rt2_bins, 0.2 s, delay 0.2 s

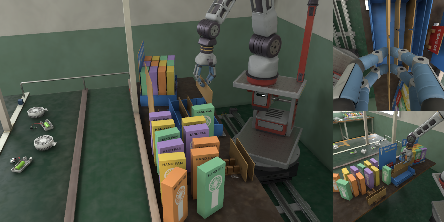R 684 -171 214, 9 -3 -100, 64 -77 8, 0, tips 18 -6 147, 18 7 146, -18 7 145, -18 -7 146. Base. Camera 1988 414 834, -75 -46 -47, -50 86 -4

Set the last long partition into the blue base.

0 128 128 116 128 128 128 254 128 128 128 128 128 128 128 128 128 128 128 128 128 128 128
